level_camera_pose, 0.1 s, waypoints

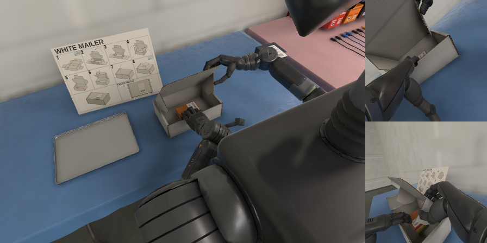R 84 515 636, -71 52 -48, -70 -44 56, 39, tips 15 22 124, 21 76 125, 4 76 125, -12 75 121, -27 75 109. L 30 665 495, -9 97 22, 37 24 -90, 96, tips 15 37 106, 21 -130 107, 4 -133 107, -13 -131 105, -31 -125 84. Base. Camera 1454, -5 77 63, 100 6 0
R521629409429552452430456556039t500500500i500500500m500500500r500500500l500500500 L507666374491597522537524410096t500500500i500500500m500500500r500500500l500500500 B500500500

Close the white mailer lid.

R522631405446570453417465544038t500498500i500498501m501498500r500499500l500498500 L507669373493598516537518409096i501506504m500515508r500501500l500499499
